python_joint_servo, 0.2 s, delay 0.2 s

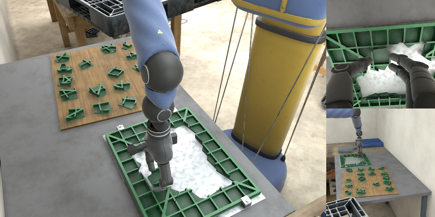R joints 89 5 -117 71 -64 7 -84, 846 71 57, -1 0 -100, -47 -88 1, 43, tips 0 -33 176, 15 32 178, -15 33 178. Torso joints 874. Base. Camera 1216 430 754, -55 -52 -65, -68 73 0
arm.servo_j([1.549, 0.093, -2.040, 1.243, -1.120, 0.130, -1.465])
arm.gripper.move(0.043)
arm.move_thumb(0.000, -0.033, 0.176)
arm.move_index(0.015, 0.032, 0.178)
arm.move_middle(-0.015, 0.033, 0.178)
torso.move(0.874)
base.move(0.000, 0.000, 0.000)

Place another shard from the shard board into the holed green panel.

arm.servo_j([1.547, 0.091, -2.042, 1.240, -1.119, 0.133, -1.475])
arm.gripper.move(0.029)
arm.move_thumb(0.000, -0.023, 0.174)
arm.move_index(0.015, 0.024, 0.176)
arm.move_middle(-0.015, 0.025, 0.176)
